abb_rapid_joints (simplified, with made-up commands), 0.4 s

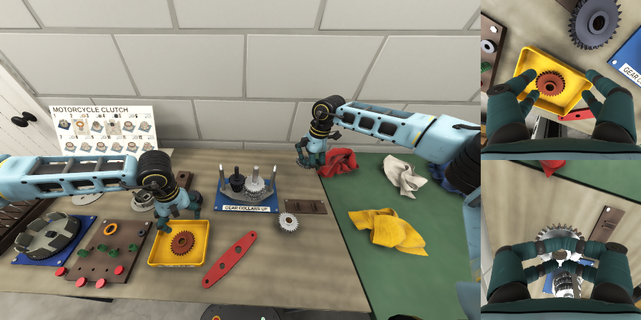R joints 103 44 -111 79 -79 80 21, 558 -274 120, 1 -1 -100, -98 -19 -1, 0, tips 19 -5 106, 19 5 108, -19 9 108, -19 -11 108. L joints 106 53 -116 127 -90 74 9, 371 171 82, 0 0 -100, 46 -89 0, 70, tips 19 43 131, 19 -43 131, -19 -43 131, -19 43 131. Torso joints 718. Base. Head -2 45. Camera 136 -4 561, 71 -3 -70, -4 -100 0
T_ROB_R: MoveAbsJ [103.3,44.0,-110.9,78.6,-78.9,80.3,21.0], v10, fine, tool0;
T_ROB_R: g_MoveTo 0.0;
T_ROB_R: Set_thumb [18.6,-5.3,105.6];
T_ROB_R: Set_index [18.6,5.4,107.7];
T_ROB_R: Set_middle [-18.6,8.7,108.3];
T_ROB_R: Set_ring [-18.6,-11.0,108.3];
T_ROB_L: MoveAbsJ [106.2,53.3,-115.7,127.4,-89.9,74.2,9.0], v10, fine, tool0;
T_ROB_L: g_MoveTo 70.3;
T_ROB_L: Set_thumb [18.6,43.4,131.4];
T_ROB_L: Set_index [18.6,-43.1,131.2];
T_ROB_L: Set_middle [-18.6,-43.3,131.3];
T_ROB_L: Set_ring [-18.6,42.9,131.2];
Set_torso [718.1];
Set_base [0.0,0.0,0.0];
Set_head [-2.2,44.6];

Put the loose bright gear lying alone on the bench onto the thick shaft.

T_ROB_R: MoveAbsJ [111.9,41.4,-107.1,91.4,-74.0,87.5,28.5], v300, fine, tool0;
T_ROB_R: g_MoveTo 0.6;
T_ROB_R: Set_thumb [18.5,2.1,100.1];
T_ROB_R: Set_index [18.6,-9.6,93.7];
T_ROB_R: Set_middle [-18.6,-6.9,93.9];
T_ROB_R: Set_ring [-18.6,5.9,93.2];
T_ROB_L: MoveAbsJ [105.5,49.7,-114.5,119.7,-87.5,74.2,25.1], v80, fine, tool0;
T_ROB_L: g_MoveTo 70.9;
T_ROB_L: Set_thumb [18.6,43.7,131.4];
T_ROB_L: Set_index [18.6,-43.5,131.2];
T_ROB_L: Set_middle [-18.6,-43.7,131.3];
T_ROB_L: Set_ring [-18.6,43.2,131.2];
